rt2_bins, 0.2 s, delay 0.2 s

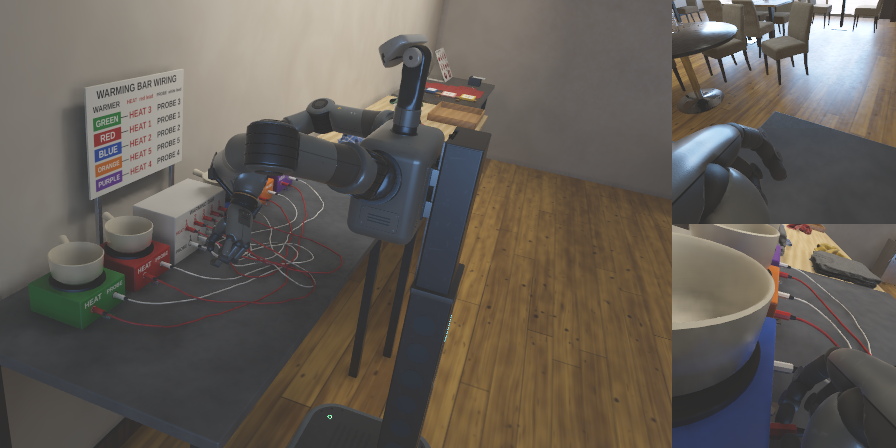R 568 -168 29, 33 -6 -94, -33 -94 -5, 0, tips 13 36 106, 25 55 109, 6 46 63, -14 43 56. L 370 353 179, 43 30 -85, 71 -69 11, 28, tips 17 -16 107, 27 -77 109, 6 -44 75, -13 -40 66. Base. Camera -206 1378 827, 25 -88 -41, -93 -33 13

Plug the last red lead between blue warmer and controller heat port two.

0 128 127 129 128 128 128 254 128 127 128 128 129 128 128 128 128 128 128 128 128 128 128 128 128 128 182 128 128 128 128 128 128 128 128 128 128 128 128 128 128 128
